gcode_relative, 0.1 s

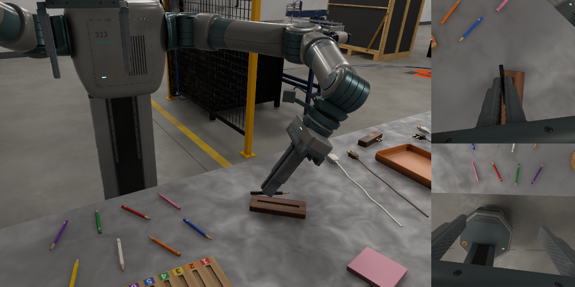R 510 -110 1157, 0 0 -100, 0 -100 0, 128. L 716 209 912, -18 -47 -87, -93 36 0, 7. Camera 1247 -141 1321, -83 35 -43, 38 92 1

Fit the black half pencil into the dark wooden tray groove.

T2 G91 G1 X-0.1 Y5.1 Z-3.7 A-0.1 B0.1 C-2.4 S0.2
